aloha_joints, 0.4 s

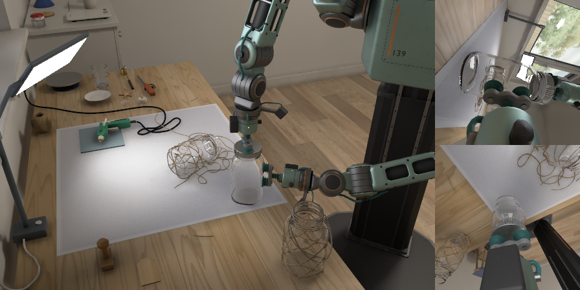R joints 129 9 -16 118 -7 -11 45, 442 -352 161, 1 -1 -100, -87 -49 0, 0. L joints 38 -9 90 59 -11 -13 131, 431 -312 84, 23 -97 1, 0 1 100, 0. Torso joints 714. Camera 1340 40 777, -75 -40 -52, -46 89 -2
[0.660, -0.164, 1.570, 1.025, -0.188, -0.229, 2.288, 0.00, 2.256, 0.155, -0.280, 2.059, -0.128, -0.186, 0.791, 0.00, 0.714]

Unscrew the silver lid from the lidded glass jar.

[0.675, -0.184, 1.577, 0.988, -0.174, -0.236, 2.302, 0.00, 2.209, 0.150, -0.304, 2.047, -0.170, -0.155, 0.664, 0.00, 0.714]
